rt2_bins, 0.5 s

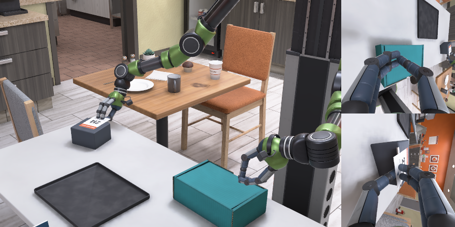R 493 -659 76, 92 20 -34, 34 7 94, 0, tips 0 -7 145, 12 9 146, -12 9 146. L 658 128 180, 27 -58 -77, -23 -81 54, 0, tips 0 5 144, 12 -4 146, -12 -3 146. Base. Camera 1567 643 825, -69 -60 -40, -65 76 -1

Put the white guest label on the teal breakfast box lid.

0 125 127 144 128 128 128 255 128 129 128 128 127 128 128 127 128 128 128 128 128 128 128 255 128 128 128 128 128 128 128 128 128 128 128 128
